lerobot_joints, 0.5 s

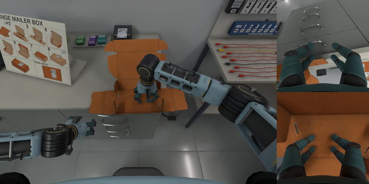R joints 57 18 -75 83 59 -90 -31, 466 -37 913, 0 0 -100, -5 100 0, 40, tips 18 -28 131, 19 28 131, -19 29 131, -19 -29 131. L joints 55 76 -110 140 2 -62 -9, 341 239 897, 56 -1 -83, 19 97 12, 44, tips 18 31 131, 19 -30 131, -19 -30 131, -19 30 131. Torso joints 798. Base. Head 0 56. Camera 120 1 1486, 55 0 -83, 0 -100 0
{"right_j1.pos": 57.2, "right_j2.pos": 17.6, "right_j3.pos": -74.8, "right_j4.pos": 83.3, "right_j5.pos": 58.6, "right_j6.pos": -90.2, "right_j7.pos": -31.2, "right_grip.pos": 36, "right_thumb_x.pos": 18.2, "right_thumb_y.pos": -28.3, "right_thumb_z.pos": 131.2, "right_index_x.pos": 18.6, "right_index_y.pos": 28.0, "right_index_z.pos": 131.0, "right_middle_x.pos": -18.6, "right_middle_y.pos": 28.6, "right_middle_z.pos": 131.1, "right_ring_x.pos": -18.6, "right_ring_y.pos": -29.5, "right_ring_z.pos": 131.3, "left_j1.pos": 55.3, "left_j2.pos": 76.5, "left_j3.pos": -110.3, "left_j4.pos": 139.7, "left_j5.pos": 1.6, "left_j6.pos": -61.7, "left_j7.pos": -9.0, "left_grip.pos": 40, "left_thumb_x.pos": 18.4, "left_thumb_y.pos": 30.7, "left_thumb_z.pos": 131.4, "left_index_x.pos": 18.6, "left_index_y.pos": -29.9, "left_index_z.pos": 131.0, "left_middle_x.pos": -18.6, "left_middle_y.pos": -30.2, "left_middle_z.pos": 131.3, "left_ring_x.pos": -18.6, "left_ring_y.pos": 30.3, "left_ring_z.pos": 131.2, "t1.pos": 798.2, "forward.pos": 0.0, "left.pos": 0.0, "turn_left.pos": 0.0, "pan.pos": -0.2, "tilt.pos": 56.4}

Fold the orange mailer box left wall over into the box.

{"right_j1.pos": 56.6, "right_j2.pos": 17.3, "right_j3.pos": -75.3, "right_j4.pos": 82.2, "right_j5.pos": 58.2, "right_j6.pos": -89.1, "right_j7.pos": -31.7, "right_grip.pos": 42, "right_thumb_x.pos": 19.1, "right_thumb_y.pos": -30.3, "right_thumb_z.pos": 131.2, "right_index_x.pos": 18.6, "right_index_y.pos": 32.7, "right_index_z.pos": 132.0, "right_middle_x.pos": -18.6, "right_middle_y.pos": 33.4, "right_middle_z.pos": 132.0, "right_ring_x.pos": -18.6, "right_ring_y.pos": -26.4, "right_ring_z.pos": 131.2, "left_j1.pos": 45.4, "left_j2.pos": 68.1, "left_j3.pos": -113.8, "left_j4.pos": 129.0, "left_j5.pos": -25.2, "left_j6.pos": -66.9, "left_j7.pos": 22.1, "left_grip.pos": 40, "left_thumb_x.pos": 18.4, "left_thumb_y.pos": 31.0, "left_thumb_z.pos": 131.5, "left_index_x.pos": 18.6, "left_index_y.pos": -30.3, "left_index_z.pos": 131.1, "left_middle_x.pos": -18.6, "left_middle_y.pos": -30.5, "left_middle_z.pos": 131.4, "left_ring_x.pos": -18.6, "left_ring_y.pos": 31.0, "left_ring_z.pos": 131.3, "t1.pos": 798.0, "forward.pos": -0.1, "left.pos": 0.0, "turn_left.pos": 0.0, "pan.pos": -0.2, "tilt.pos": 56.4}
